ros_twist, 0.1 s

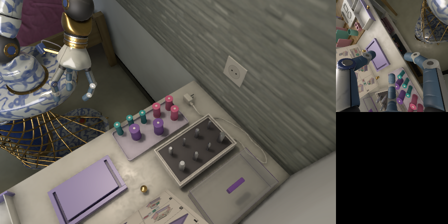R 300 -202 212, -34 -44 -83, 55 63 -55, 70, tips 0 -49 147, 34 20 147, -34 20 147. Base. Camera 543 -632 749, 6 52 -85, 99 -13 0

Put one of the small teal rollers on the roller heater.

twist: {linear: {x: 0.031, y: -0.021, z: -0.033}, angular: {x: 0.14, y: -0.81, z: -1.24}}
gripper: {position: 0.048}
thumb: {thumb_x: 0.000, thumb_y: 0.056, thumb_z: -0.010}
index: {index_x: -0.019, index_y: -0.017, index_z: -0.010}
middle: {middle_x: 0.019, middle_y: -0.017, middle_z: -0.010}
cmd_vel: {linear: {x: 0.000, y: 0.000}, angular: {z: 0.00}}
